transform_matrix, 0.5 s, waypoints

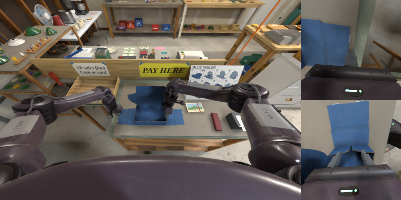R 486 -121 92, 1 0 -100, -100 0 -1, 64. L 499 271 25, 0 0 -100, 0 100 0, 0. Base. Head 0 55. Camera 126 1 773, 57 0 -82, 0 -100 0
right matrix: 0.000 -1.000 0.013 0.486 -1.000 0.000 0.001 -0.121 -0.001 -0.013 -1.000 0.092; gripper: 0.064
left matrix: -1.000 0.002 0.000 0.499 0.002 1.000 -0.002 0.271 0.000 -0.002 -1.000 0.025; gripper: 0.000
base: 0.000 0.000 0.000
head: 0.000 0.961

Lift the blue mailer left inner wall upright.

right matrix: 0.000 -1.000 0.005 0.486 -1.000 0.000 0.001 -0.120 -0.001 -0.005 -1.000 0.083
left matrix: -1.000 0.003 -0.006 0.498 0.005 0.873 -0.487 0.262 0.004 -0.487 -0.873 0.044
base: 0.000 0.000 0.001
